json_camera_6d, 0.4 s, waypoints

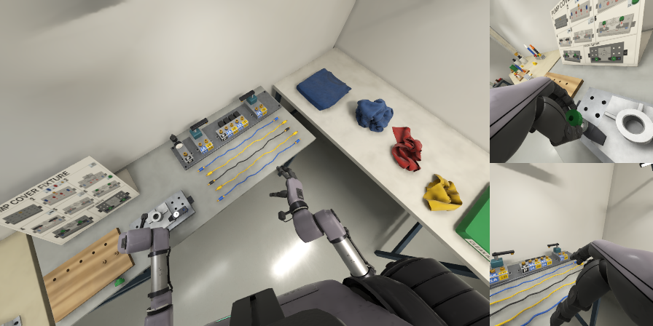R 133 80 693, -48 -15 87, 32 -95 2, 96, tips 15 -12 123, 26 105 124, 5 106 125, -16 106 122, -40 102 103. L -470 329 734, -1 36 93, 99 -11 5, 28, tips 15 -23 124, 22 -66 125, 5 -67 125, -12 -42 56, -28 -39 51. Base. Camera 1765, 0 -36 -93
{"right": {"position": [0.133, 0.080, 0.693], "rotation": [-0.818, -0.286, -0.499, 0.322, -0.947, 0.016], "gripper": 0.096, "thumb": [0.015, -0.012, 0.123], "index": [0.026, 0.105, 0.124], "middle": [0.005, 0.106, 0.125], "ring": [-0.016, 0.106, 0.122], "little": [-0.040, 0.102, 0.103]}, "left": {"position": [-0.470, 0.329, 0.734], "rotation": [-0.125, -0.927, 0.352, 0.992, -0.113, 0.054], "gripper": 0.028, "thumb": [0.015, -0.023, 0.124], "index": [0.022, -0.066, 0.125], "middle": [0.005, -0.067, 0.125], "ring": [-0.012, -0.042, 0.056], "little": [-0.028, -0.039, 0.051]}, "base": [0.000, 0.000, 0.000]}

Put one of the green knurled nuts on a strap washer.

{"right": {"position": [0.132, 0.080, 0.693], "rotation": [-0.817, -0.286, -0.500, 0.322, -0.947, 0.016], "gripper": 0.096, "thumb": [0.015, -0.012, 0.123], "index": [0.026, 0.105, 0.124], "middle": [0.005, 0.106, 0.125], "ring": [-0.016, 0.106, 0.122], "little": [-0.040, 0.102, 0.103]}, "left": {"position": [-0.466, 0.332, 0.738], "rotation": [-0.124, -0.927, 0.355, 0.992, -0.113, 0.051], "gripper": 0.013, "thumb": [0.017, -0.045, 0.118], "index": [0.021, -0.056, 0.122], "middle": [0.005, -0.057, 0.122], "ring": [-0.012, -0.042, 0.056], "little": [-0.027, -0.039, 0.052]}, "base": [0.000, 0.000, 0.000]}
